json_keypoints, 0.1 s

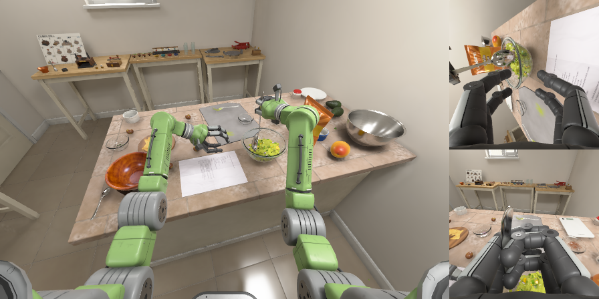R 761 -144 285, 90 35 -27, 38 -93 4, 0, tips 20 26 116, 18 -12 78, -18 -15 81, -18 19 115. L 659 10 149, 18 -83 -53, -11 52 -85, 42, tips 19 29 147, 18 -29 147, -18 -29 147, -18 29 147. Base. Head 0 45. Camera 116 0 647, 71 0 -71, 0 -100 0
{"right": {"points": [653.2, -186.2, 317.1, 757.0, -134.4, 284.8, 764.6, -152.9, 285.6], "thumb": [20.5, 25.9, 115.9], "index": [18.4, -11.6, 77.9], "middle": [-18.4, -15.0, 81.1], "ring": [-18.4, 18.5, 114.9]}, "left": {"points": [637.7, 109.8, 213.0, 655.4, 26.5, 123.0, 662.3, -5.7, 175.4], "thumb": [18.6, 28.7, 146.6], "index": [18.4, -29.2, 146.6], "middle": [-18.4, -29.2, 146.9], "ring": [-18.4, 28.8, 146.7]}, "base": [0.0, 0.0, 0.000], "head": [0.000, 0.780]}

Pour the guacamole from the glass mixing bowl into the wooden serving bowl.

{"right": {"points": [653.2, -186.4, 317.0, 757.0, -134.6, 284.7, 764.5, -153.1, 285.5], "thumb": [19.7, 32.3, 106.2], "index": [18.4, -16.7, 78.9], "middle": [-18.4, -17.4, 86.1], "ring": [-18.4, 25.6, 101.9]}, "left": {"points": [637.6, 109.9, 213.0, 655.4, 26.4, 123.2, 662.3, -5.5, 175.3], "thumb": [18.6, 28.0, 146.6], "index": [18.4, -29.3, 146.6], "middle": [-18.4, -29.3, 146.9], "ring": [-18.4, 28.3, 146.7]}, "base": [0.1, 0.0, 0.000]}
